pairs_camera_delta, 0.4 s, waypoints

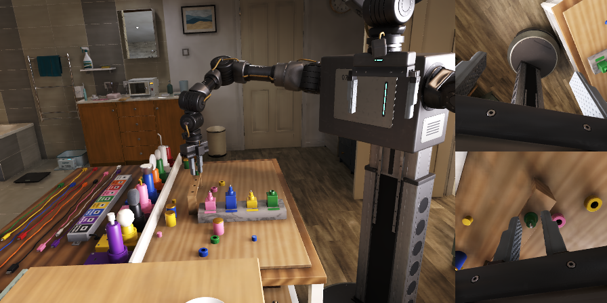R -128 79 1348, 5 95 31, 71 -25 65, 27. L 331 -91 720, 5 95 30, -72 -17 67, 110. Base. Camera 580, -5 -95 -30

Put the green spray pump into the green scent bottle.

R: position x=+0 y=+1 z=+0 rotation rx=-0.2 ry=+0.8 rz=+0.4 grip=-27 | L: position x=+1 y=+0 z=+0 | base forward=+1 left=+0 turn_left=+0.0
